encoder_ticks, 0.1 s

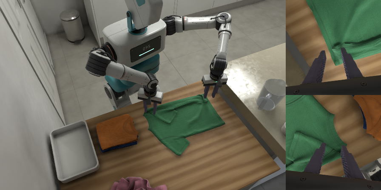R joints 131 20 -136 126 -68 48 132, 337 -112 872, 0 0 -100, -78 -62 0, 40. L joints 105 50 -112 104 -83 78 22, 455 245 870, 0 0 -100, -50 -87 0, 40. Torso joints 319. Base. Camera 938 -565 1952, -52 35 -78, 58 81 -2
3538,2277,504,3476,1276,2592,3553,40,3239,2612,776,3235,1103,2931,2303,40,319,0,0,2048

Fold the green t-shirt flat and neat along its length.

3487,2324,552,3434,1253,2665,3427,40,3234,2592,783,3200,1111,2935,2232,40,320,0,0,2048
